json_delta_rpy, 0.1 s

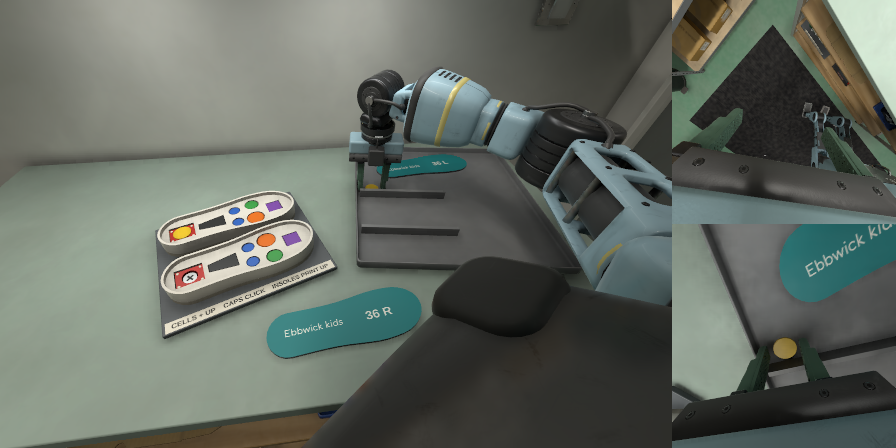R 549 -488 20, 0 0 -100, -71 -71 0, 42. L 359 480 320, 0 0 -100, 0 -100 0, 110. Base. Head -41 44. Camera 187 -55 423, 54 -48 -69, -66 -75 0

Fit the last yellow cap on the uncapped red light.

{}
